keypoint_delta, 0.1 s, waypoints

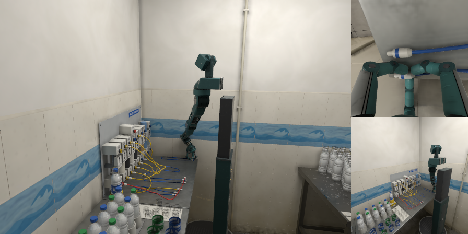R 180 850 2079, 16 98 6, -70 7 72, 12, tips 0 -12 135, 10 6 134, -16 9 135. Base. Camera 849, 0 20 98, 100 -1 0

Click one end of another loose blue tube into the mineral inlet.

R502502499491500510507499493t500514489i482490483m524486481 B500500500
